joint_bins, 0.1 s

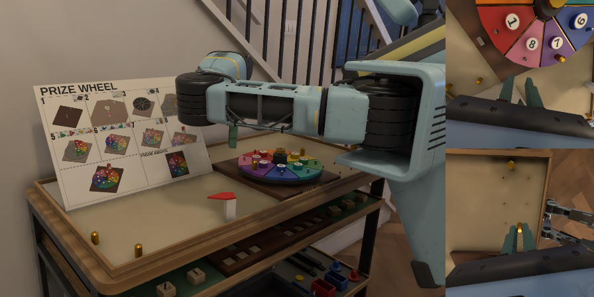R joints 129 48 -94 135 -85 88 -18, 360 -174 92, 0 -1 -100, -97 -26 0, 13. L joints 119 33 -83 94 90 -103 -66, 529 174 104, -6 10 -99, -79 60 10, 24. Torso joints 366. Base. Camera -234 851 408, 73 -61 -30, -64 -77 2

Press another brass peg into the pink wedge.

129 107 130 119 130 127 140 0 128 117 125 104 124 127 152 55 128 128 128 128
